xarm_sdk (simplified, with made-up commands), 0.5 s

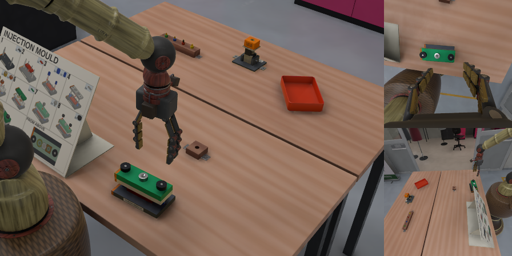R 375 -116 219, -1 0 -100, 43 -90 -1, 85. Base. Camera -245 -981 1100, 52 60 -61, 78 -62 5
arm.set_servo_cartesian([375.3, -116.0, 218.7, -179.7, 0.2, 25.7])
arm.set_gripper_position(547)
base.move(0.0, 0.0, 0.0)

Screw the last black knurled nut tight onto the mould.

finish()
